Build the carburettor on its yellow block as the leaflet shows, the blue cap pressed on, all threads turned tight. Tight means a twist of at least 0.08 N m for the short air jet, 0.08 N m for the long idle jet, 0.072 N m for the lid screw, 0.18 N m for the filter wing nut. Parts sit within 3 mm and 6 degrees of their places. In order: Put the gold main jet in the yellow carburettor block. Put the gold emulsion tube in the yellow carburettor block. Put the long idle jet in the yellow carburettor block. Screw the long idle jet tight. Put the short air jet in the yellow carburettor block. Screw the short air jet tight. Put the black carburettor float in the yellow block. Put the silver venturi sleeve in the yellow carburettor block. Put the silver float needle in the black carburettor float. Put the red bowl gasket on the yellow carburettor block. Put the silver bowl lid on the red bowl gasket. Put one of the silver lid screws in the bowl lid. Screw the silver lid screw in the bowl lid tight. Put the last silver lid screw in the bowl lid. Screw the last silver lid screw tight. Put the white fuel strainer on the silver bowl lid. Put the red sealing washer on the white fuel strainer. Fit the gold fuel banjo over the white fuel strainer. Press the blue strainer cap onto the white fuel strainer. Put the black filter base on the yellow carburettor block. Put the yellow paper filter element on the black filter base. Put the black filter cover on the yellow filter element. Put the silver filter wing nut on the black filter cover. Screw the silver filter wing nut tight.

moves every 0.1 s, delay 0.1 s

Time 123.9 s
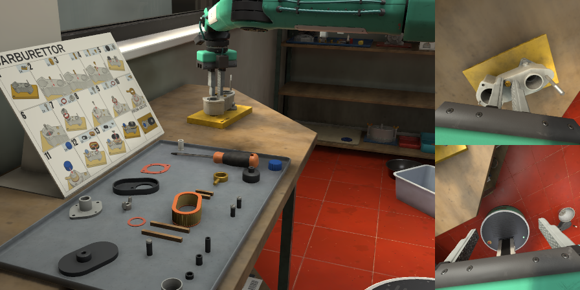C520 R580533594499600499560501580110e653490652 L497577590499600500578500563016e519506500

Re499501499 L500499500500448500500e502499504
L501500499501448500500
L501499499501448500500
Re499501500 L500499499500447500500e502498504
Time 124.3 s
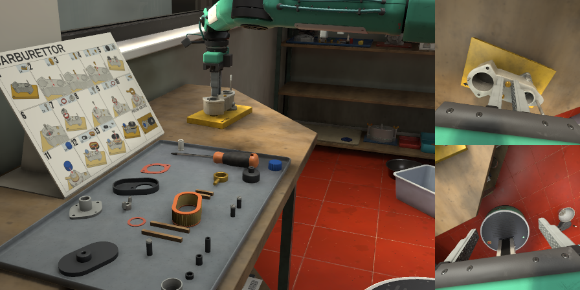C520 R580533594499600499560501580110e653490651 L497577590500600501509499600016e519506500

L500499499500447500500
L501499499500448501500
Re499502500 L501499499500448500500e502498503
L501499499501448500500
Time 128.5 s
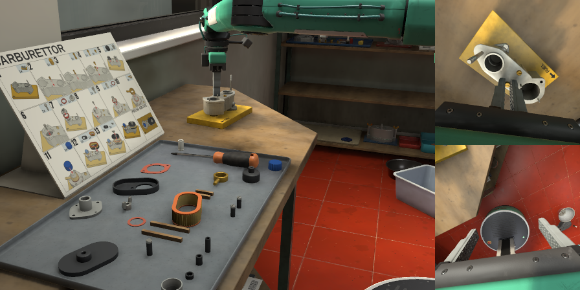C520 R580533594499600499560501580110e653491651 L497577591500600501496501400010e518509500

L499500498500550500500
L499500498500534500500
L499500498500517501510
L500500498500507501506
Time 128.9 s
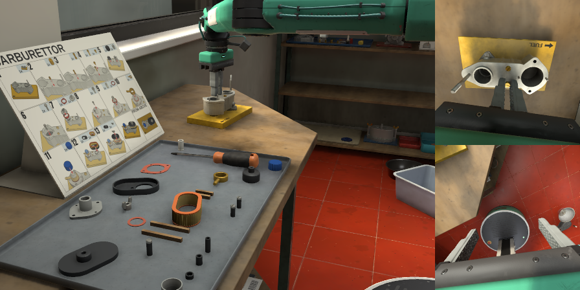C520 R580533594499600499560501580110e653490652 L497577590499600501438500421020e518510499

L501500499500498500500
L501499499500477500500e501499505
L501498499500458500500
L501498499500449500500e501498504
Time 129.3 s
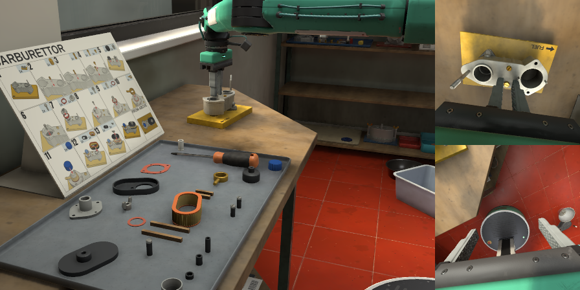C520 R581533594500600499560501580110e653491651 L497577590500600501465500406016e518509499

L500497499500447500500
L501498499500448500500
L501499499500448500500e502500504
L501499499500448500500
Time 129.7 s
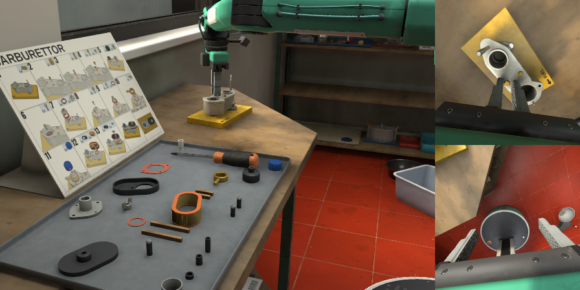C520 R580533594500600499560501580110e653491651 L497576590500600500543500410016e518508500

L501499499500448501500
L501500499500447501500e501500504
L500499499501447500500
L500498499501448500500
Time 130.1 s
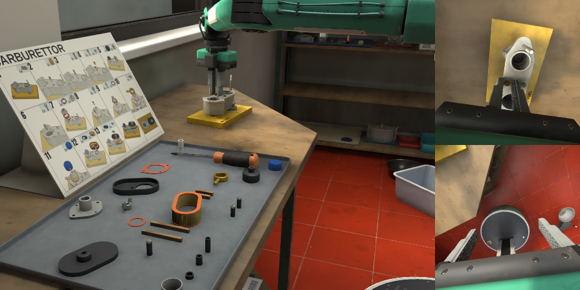C520 R580533594499600499560501580110e653491652 L497576590499600501595501469016e518507500

L501499499500448500500e502499504
L501499499500448500500
Re499502500 L501498499500448500500e502499504
L501499499500448500500
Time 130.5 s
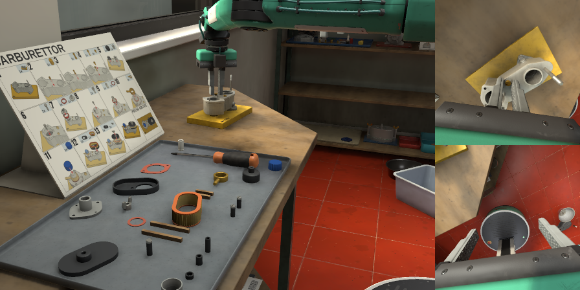C520 R580533594499600499560501580110e653491652 L497576590499600500589500546016e518507500

L500499500501448500500e502499504
L501499499501447500500
L501498499500448500500
Re500501500 L501499499500448500500e502499504
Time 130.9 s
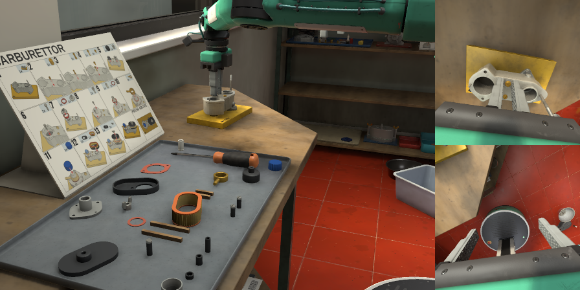C520 R580533594499600499560501580110e653490652 L497576590500600500529500596016e519506500

L501499499500448501500
L501498499500448501500
L501499499501448500500e501500503
L500500499501447500500
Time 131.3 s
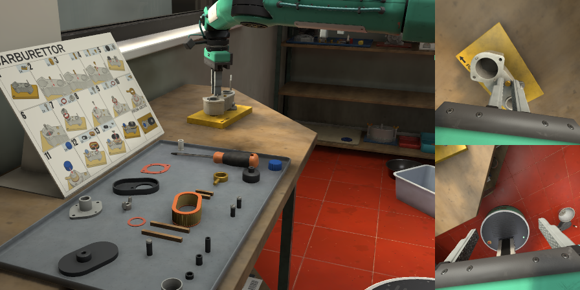C520 R580533594499600499560501580110e653490652 L497576591499600500451500587016e519504500

L500500499501448500500e502497505
L501500499500448500500
L501497499500451500500
L501497499500466500500
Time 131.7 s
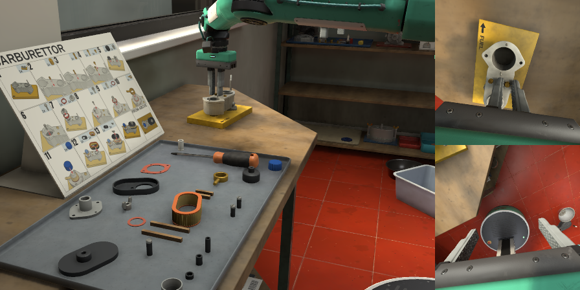C520 R580533594499600499560501580110e653490652 L497577591500600500407500536016e519503501

L500499498500483501500
L501500499500494501500
L501499499
hold
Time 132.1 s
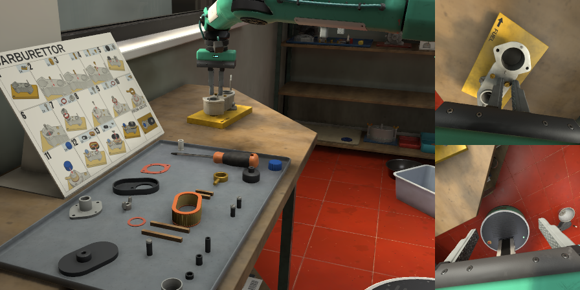C520 R580533594499600499560501580110e653490652 L497576590499600500401499512016e519503501

L500499499501500500484
hold
hold
hold
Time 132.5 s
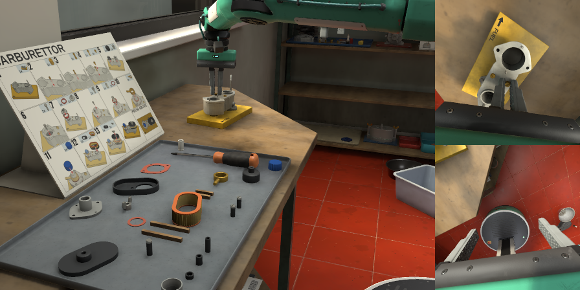C520 R580533594499600499560501580110e653490652 L497576590499600501401499512010e519503501

hold
L500499499500500500500
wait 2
L500499499500522500500e502500504
L500499499500544500500
L500499499499552500500
L501499499499552500500
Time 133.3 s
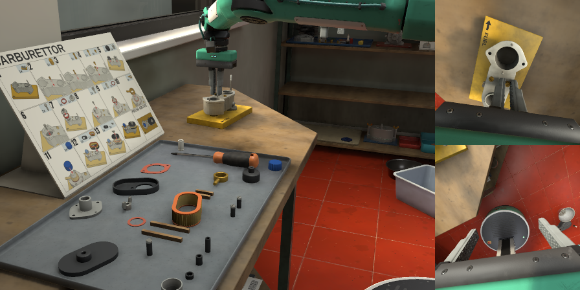C520 R580533594499600499560501580110e653490651 L497576591499600501415499552010e519504501

L501499499500552500500e501504502
L501499498500553500500
L501499498500553500500
L501499498499552499500e502505503
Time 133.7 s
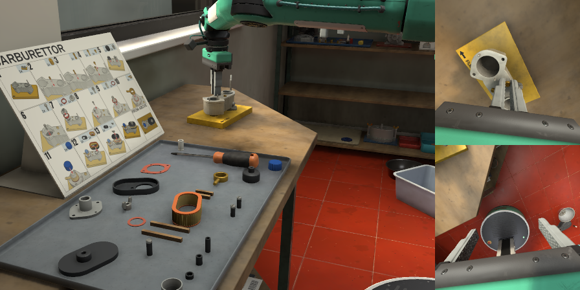C520 R580533594499600499560501580110e653490652 L497576591499600501478499598010e518505500

L501499498499552500500
L501499498499552500500e502503504
L501499498499552500500
L501499498499552500500
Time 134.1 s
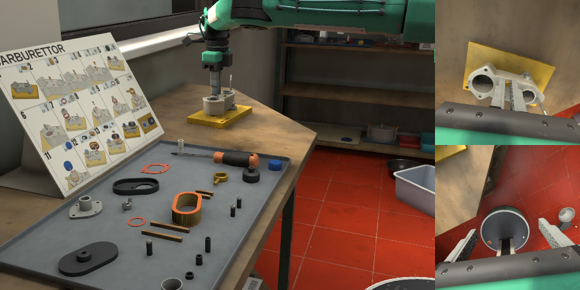C520 R580533594499600499560501580110e653490651 L497576591499600501555500584010e518506500

L501499498499553500500e502504503
L501499498499553500500
L501499497499552500500e501504503
L500499497499552500500
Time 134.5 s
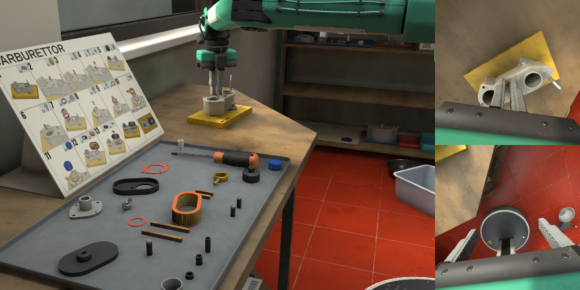C520 R580533594499600499560501580110e653490651 L497576591499600501598501518010e518507500

L500499497499552500500e501502504
L500499497499552500500
L500499497499552500500
L500499497499552500500e501501503
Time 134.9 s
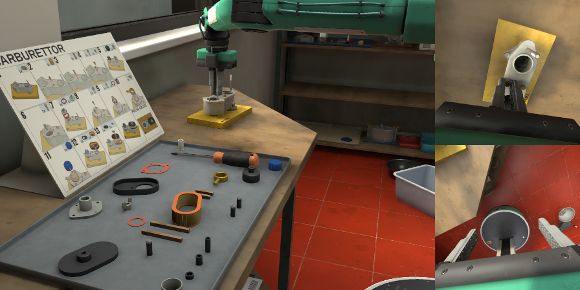C520 R580533594499600499560501580110e653490651 L497576591499600501582501442010e518508500

L500499498500552500500
L500499498499552500500
L500499498499552500500e502504505
L500499498500553500500
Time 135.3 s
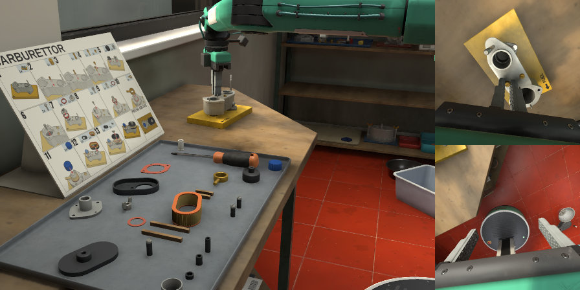C520 R580533594499600499560501580110e653490651 L497577591500600500526501403010e518509500

L500499498500552500500e501502503
L500499498500549500500
L500499498500534500500
L500499498500517500510
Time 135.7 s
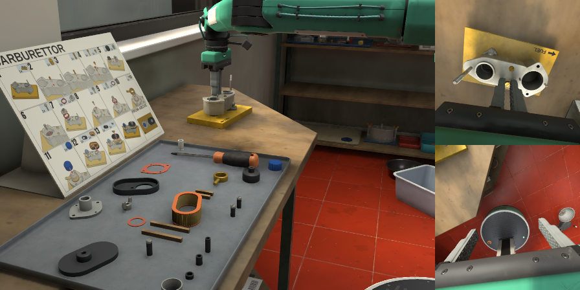C520 R580533594499600499560501580110e653491651 L497577591500600500445500417010e518510500

L500499498500506500506
hold
hold
L501499500500496500500
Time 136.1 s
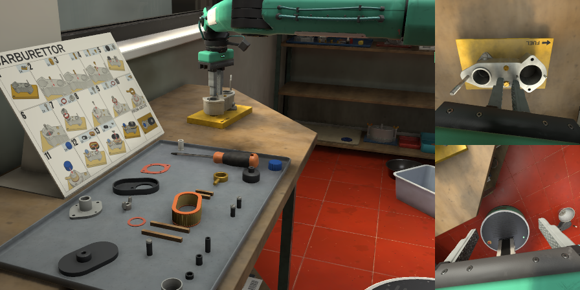C520 R580533594499600499560501580110e653491651 L497577590500600500437500422016e518510499

L501498500500478500500e502497505
L501498499500459501500
L501498499500450501500
L501499499501448500500e501501504
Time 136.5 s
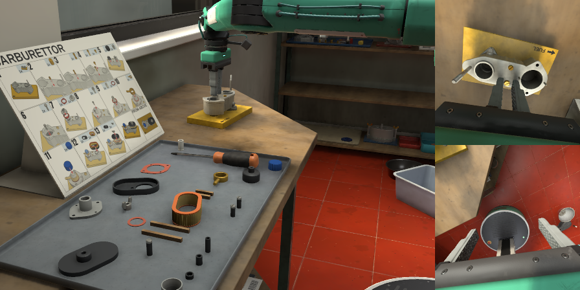C520 R580533594499600499560501580110e653491651 L497576590499600500475500403016e518509500

L500499499501448500500
L500499498500448500500
L501500499500448500500e501499505
L501499499500448500500
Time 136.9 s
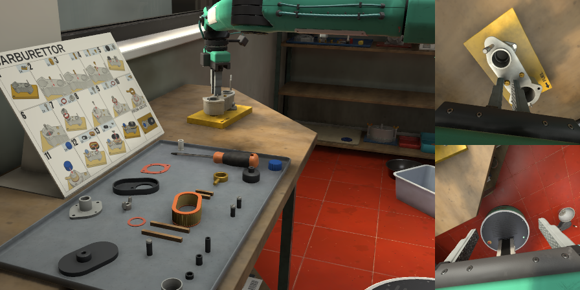C520 R580533594500600499560501580110e653490651 L497576590500600500552500415016e518508500

L501498499500448500500
L501499499500448500500e501500504
L501499499500448500500
L501499499500448501500
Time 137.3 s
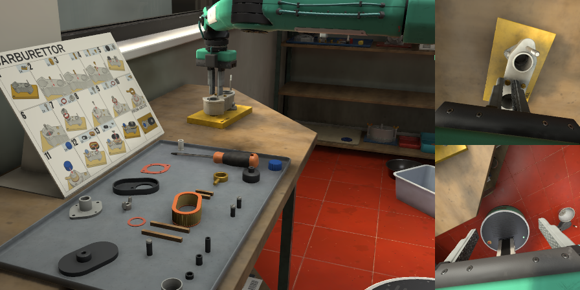C520 R580533594499600499560501580110e653490651 L497576590500600500597500478016e518507500

L501499499500448501500e501500503
L500499499501448500500
Re499502500 L500499499501448500500e502498504
L501499499500448500500
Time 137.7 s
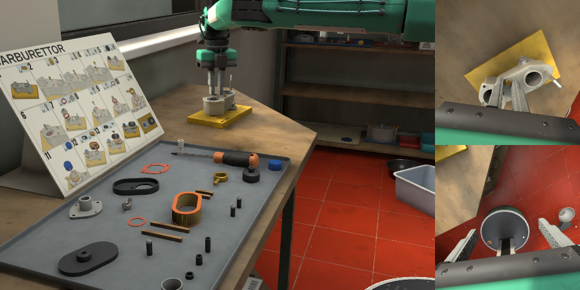C520 R580533594499600499560501580110e653490652 L497576590499600500589501545016e518507500

L501498499500449500500
L501499499501448500500e501500504
L501499499501447500500
L501498499500448500500
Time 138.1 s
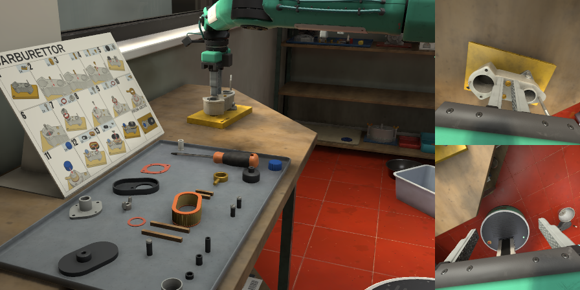C520 R580533594499600499560501580110e653490652 L497577590500600500530500595016e519506500

Re500502500 L501499499500448500500e502499504
L500499499500448501500
L501498499500448501500e502499504
L501499499501451500500
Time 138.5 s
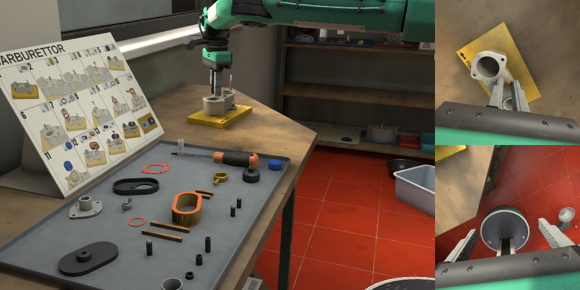C520 R580533594500600499560501580110e653490651 L497576590499600500453500588016e519504501

L501499499501466500500e501500503
L500499499500483500500
L500499499500494500500
L501500499
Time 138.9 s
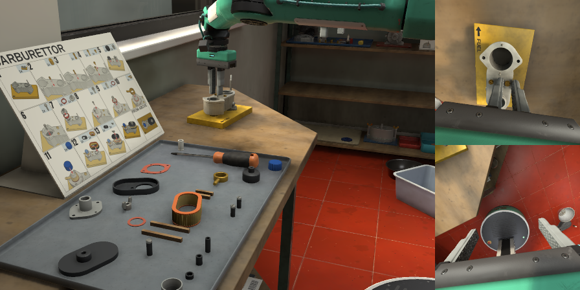C520 R580533594500600499560501580110e653489652 L497576590500600500414500552016e519504501

hold
L501499499500500500484
hold
hold
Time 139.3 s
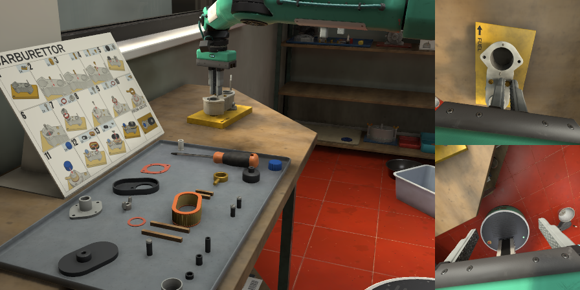C520 R580533594499600499560501580110e653489652 L497576590500600500414500551010e519504501

hold
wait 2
L501499499500521500500
L501499499500543500500
L501499499500549500500e501505502
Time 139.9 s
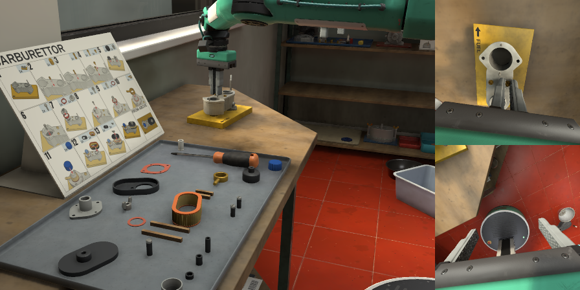C520 R580533594499600499560501580110e653489652 L497576591499600500428500569009e519505500

L501499499500550500500
L501499498500550500500e501502503
L501499498500550500500
L501499498499550500500
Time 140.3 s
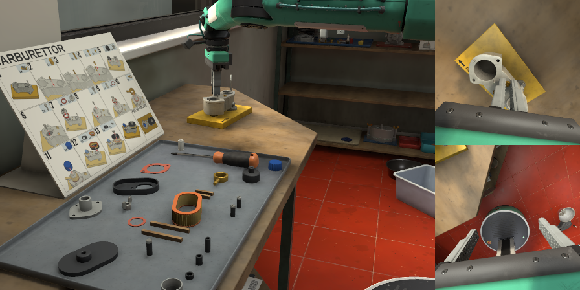C520 R580533594499600499560501580110e653489652 L497576591499600501486499599009e519505500

L501499498499550499500e501506504
L501499498499550499500
L501499498499550500500e501502504
L501499498500550500500
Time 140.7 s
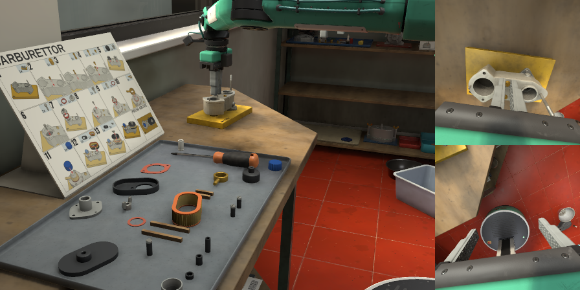C520 R580533594499600499560501580110e653489652 L497576591499600501559500581009e518507500

L501499497499550500500
L501499497499550500500e501502503
L501499497499549500500
L500499497499550500500
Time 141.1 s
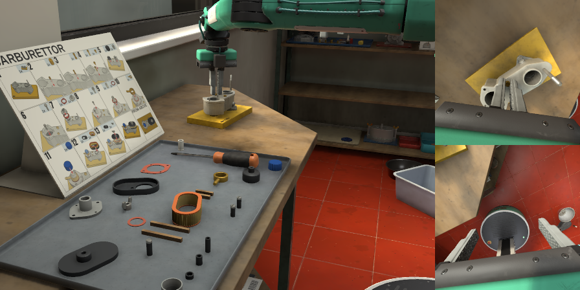C520 R580533594499600499560501580110e653490652 L497576591499600501600501508009e518507500

L500499497499550500500e501502503
L500499497500549500500
L500499497499550500500
L500499497499550500500e502502503
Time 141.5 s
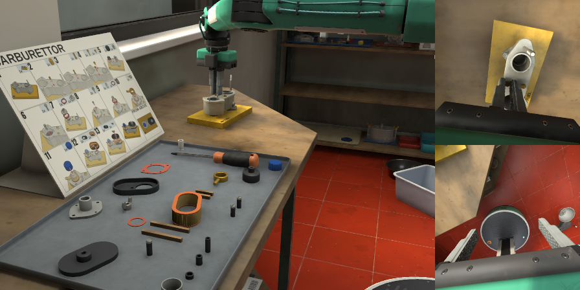C520 R580533594499600499560501580110e653490651 L497576591499600501578501437009e518508500

L500499497499548500500
L500499498500542500500
L499499498500537500500
L499499498500535500500e501501504
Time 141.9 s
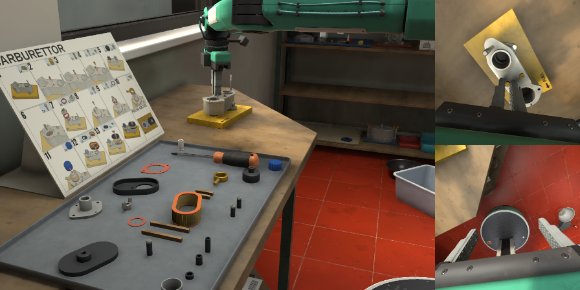C520 R580533594499600499560501580110e653489652 L497576591500600501520501402009e518509500

L499499498500534500500
L500499498500533501500
L500499498500533501500
L500499498499534500500e503501504
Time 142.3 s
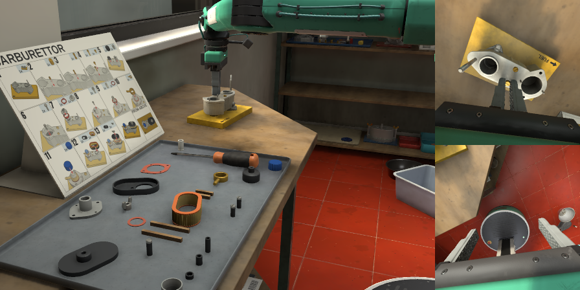C520 R580533594499600499560501580110e653490651 L497576591500600501475501403009e518509499

L500499498499534500500
L501499498500534500500
L501499498500532500500
L500499498500523500500
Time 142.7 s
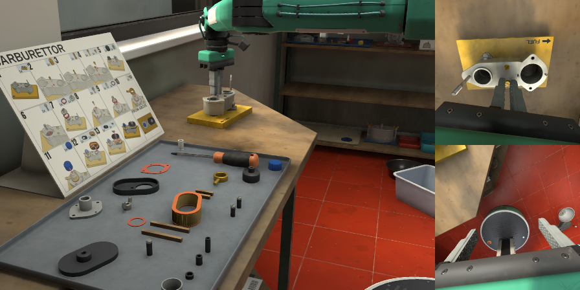C520 R580533594500600499560501580110e653489652 L497576591499600501426500433010e518510500

L500499498500513500500
L500499498500506500500
L500499498500502500500
hold
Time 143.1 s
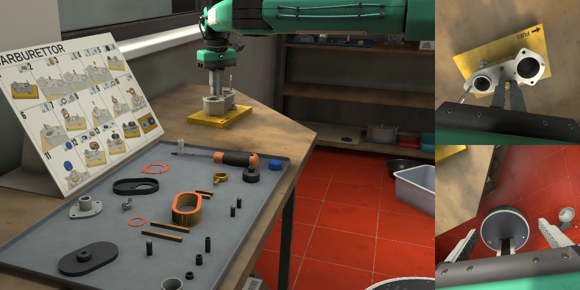C520 R580533594499600499560501580110e653489652 L497576591499600501415500447009e518510499

hold
L500499498500500500510
L500499498500500500507
hold
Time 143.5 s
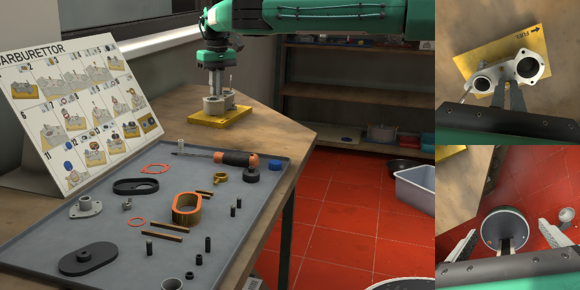C520 R580533594499600499560501580110e653489652 L497576590500600501415500448019e518510499

hold
hold
hold
hold
L501485499
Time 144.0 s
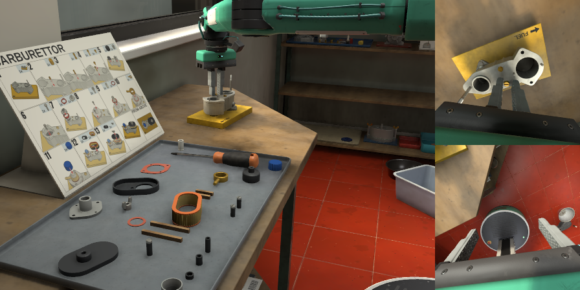C520 R580533594499600499560501580110e653489652 L497576590500600501415500448016e518510499

L501471499
L501465499
L501467497500499500500
L503470485500493500500e495483487
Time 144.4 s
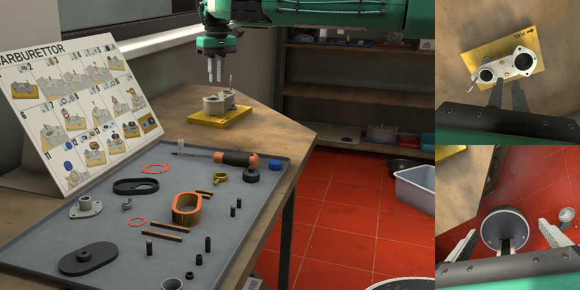C520 R580533594499600499560501580110e653489652 L497563590499600501415500447016e518504498

L505476469499488500507
L507485455500485500500
L509494448500483499500
L509499444500482499500
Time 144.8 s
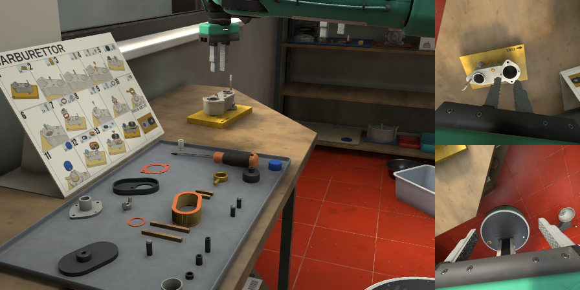C520 R580533594499600499560501580110e653489652 L499556576499600501426500432023e513499485

L509500444500482499500e492499447
L510501445499483499500e496497447
L510502445499483499500
L510505444499482500500
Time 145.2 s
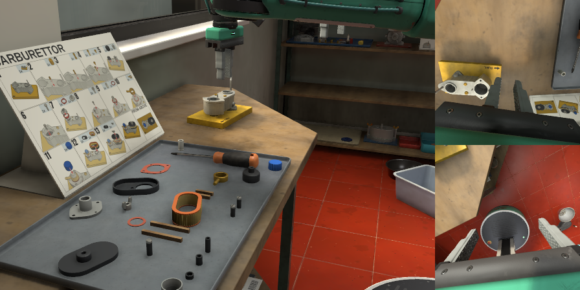C520 R580533594499600499560501580110e653489652 L503557549499600501449500414023e510498455

L510507445500482500500
L510509445500483499500
L509510445499483499500
L510512446499482499500e514504450
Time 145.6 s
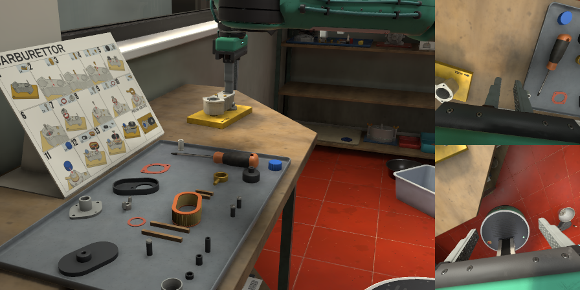C520 R580533594499600499560501580110e653489652 L507561525499600501474501403023e513501431

L510512447500482499500e517505450
L510512447500483500500e520506452
L510512446499483500500
L510512447499483500500
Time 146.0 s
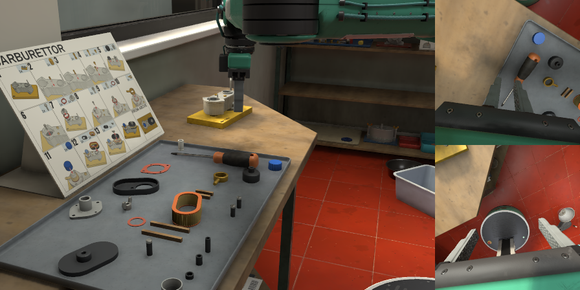C520 R580533593500600500560501580110e653489652 L511566501499600501501501400023e522503408

L509512448500483500500
L509514449500483499500
L509517453499484499500
L507520467499488500500
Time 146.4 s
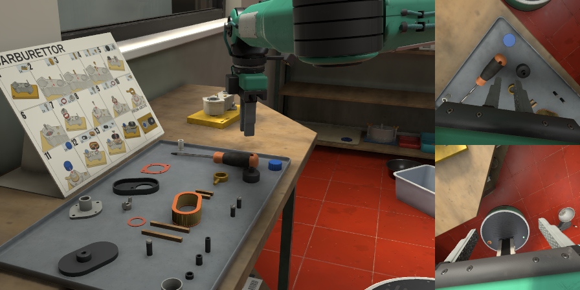C520 R580533593500600499560501580110e653489652 L514573479500600501526501404023e537506389

L504520481500492500500
L502513492500496500500
L502506497
L501502500
